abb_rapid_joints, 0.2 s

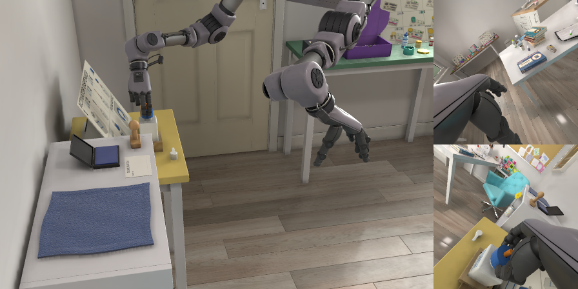R joints 10 31 87 60 -75 -54, 488 -391 893, -1 0 -100, 64 77 -1, 34, tips 15 22 124, 23 72 126, 5 71 125, -12 43 56, -28 40 51. L joints 66 7 20 -22 -113 137, 589 423 1050, 3 0 -100, 84 -55 2, 96, tips 15 12 123, 26 -105 124, 5 -106 125, -16 -106 122, -40 -102 103. Torso joints 643. Base. Camera 1532 889 1649, -65 -59 -48, -67 74 -1
T_ROB_R: MoveAbsJ [10.4,31.2,87.0,60.3,-75.5,-53.8], vmax, fine, tool0;
T_ROB_R: g_MoveTo 34.3;
T_ROB_R: Set_thumb [15.1,22.0,124.1];
T_ROB_R: Set_index [22.7,71.7,125.5];
T_ROB_R: Set_middle [5.0,70.9,125.4];
T_ROB_R: Set_ring [-11.8,43.0,55.9];
T_ROB_R: Set_little [-27.7,40.2,51.0];
T_ROB_L: MoveAbsJ [65.5,6.6,20.4,-21.8,-112.9,136.9], vmax, fine, tool0;
T_ROB_L: g_MoveTo 96.0;
T_ROB_L: Set_thumb [15.0,12.0,123.1];
T_ROB_L: Set_index [25.9,-105.4,124.4];
T_ROB_L: Set_middle [5.0,-106.2,125.3];
T_ROB_L: Set_ring [-16.1,-106.4,121.7];
T_ROB_L: Set_little [-39.7,-102.0,103.2];
Set_torso [643.3];
Set_base [0.0,0.0,0.0];

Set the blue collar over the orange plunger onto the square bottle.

T_ROB_R: MoveAbsJ [2.7,28.3,96.2,42.4,-63.7,-23.4], vmax, fine, tool0;
T_ROB_R: g_MoveTo 19.8;
T_ROB_R: Set_thumb [16.3,35.5,121.3];
T_ROB_R: Set_index [21.8,64.5,124.3];
T_ROB_R: Set_middle [5.0,63.6,123.4];
T_ROB_R: Set_ring [-11.6,42.2,55.5];
T_ROB_R: Set_little [-27.5,40.2,50.9];
T_ROB_L: MoveAbsJ [65.6,6.6,20.3,-21.9,-112.9,136.9], vmax, fine, tool0;
Set_base [0.1,0.0,0.0];
